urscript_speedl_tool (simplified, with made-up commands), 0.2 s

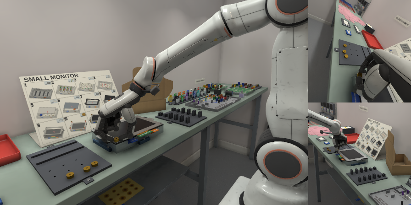R -142 300 602, -4 100 -2, -97 -4 -22, 3, tips 24 48 154, 26 83 156, 9 61 95, -14 58 84, -30 58 76. Base. Camera 339, 0 25 97, 100 2 0

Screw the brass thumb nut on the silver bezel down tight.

speedl(in_tool([0.000, -0.004, 0.004, 0.01, -0.05, 1.04]), a=5)
rq_move(255)
set_thumb([-0.002, 0.011, -0.006])
set_index([0.002, -0.013, -0.001])
set_middle([0.000, 0.006, -0.011])
set_ring([0.002, 0.003, -0.011])
set_little([-0.003, 0.004, -0.009])
set_base([0.000, 0.000, 0.00])
